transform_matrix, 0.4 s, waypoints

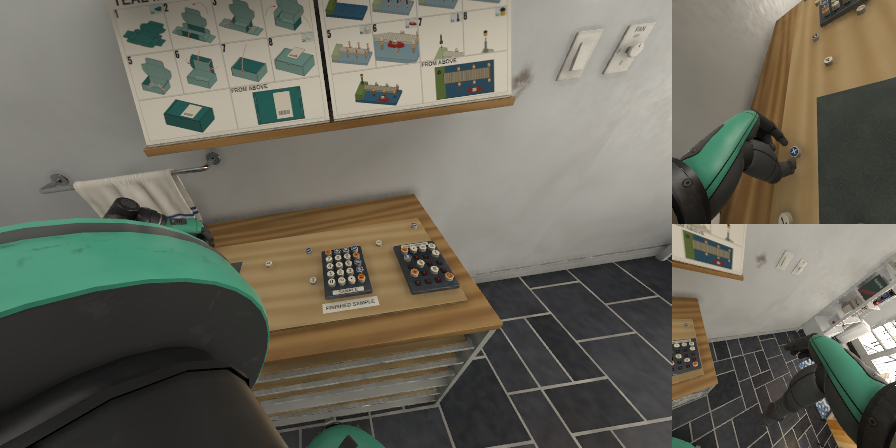R 482 -73 1281, 0 0 -100, 100 0 0, 96, tips 15 -12 123, 21 106 124, 4 106 125, -13 107 122, -28 104 102. L 175 738 797, 0 1 -100, -98 21 0, 13, tips 15 -27 125, 15 -66 126, 7 -44 74, -10 -40 66, -21 -39 59. Base. Head 43 34. Camera 129 60 1284, 51 56 -65, 67 -73 -10
right matrix: 0.000 1.000 0.001 0.482 1.000 0.000 0.000 -0.073 0.000 0.001 -1.000 1.281; gripper: 0.096; thumb: 0.015 -0.012 0.123; index: 0.021 0.106 0.124; middle: 0.004 0.106 0.125; ring: -0.013 0.107 0.122; little: -0.028 0.104 0.102
left matrix: -0.205 -0.979 0.000 0.175 -0.979 0.205 0.014 0.738 -0.014 0.003 -1.000 0.797; gripper: 0.013; thumb: 0.015 -0.027 0.125; index: 0.015 -0.066 0.126; middle: 0.007 -0.044 0.074; ring: -0.010 -0.040 0.066; little: -0.021 -0.039 0.059
base: 0.000 0.000 0.000
head: 0.750 0.601

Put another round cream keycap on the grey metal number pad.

right matrix: 0.000 1.000 0.001 0.482 1.000 0.000 0.000 -0.072 0.000 0.001 -1.000 1.281
left matrix: -0.214 -0.977 -0.001 0.177 -0.977 0.214 0.013 0.737 -0.013 0.003 -1.000 0.776; gripper: 0.012; thumb: 0.015 -0.027 0.124; index: 0.015 -0.067 0.126; ring: -0.010 -0.041 0.065; little: -0.022 -0.040 0.059
